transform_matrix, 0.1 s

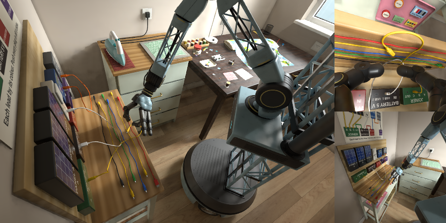R 657 250 791, 19 69 -70, -95 32 6, 22, tips 0 -23 158, 30 124 158, 0 22 160, -30 125 157. Base. Camera 335 702 1519, 18 -64 -75, -92 -37 10
matrix: -0.262 -0.946 0.190 0.657 -0.650 0.319 0.690 0.250 -0.713 0.057 -0.698 0.791; gripper: 0.022; thumb: 0.000 -0.023 0.158; index: 0.030 0.124 0.158; middle: 0.000 0.022 0.160; ring: -0.030 0.125 0.157
base: 0.000 0.000 0.000

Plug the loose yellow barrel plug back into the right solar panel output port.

matrix: -0.268 -0.943 0.196 0.658 -0.648 0.327 0.688 0.252 -0.713 0.057 -0.699 0.788; gripper: 0.021; thumb: 0.000 -0.024 0.158; index: 0.030 0.125 0.157
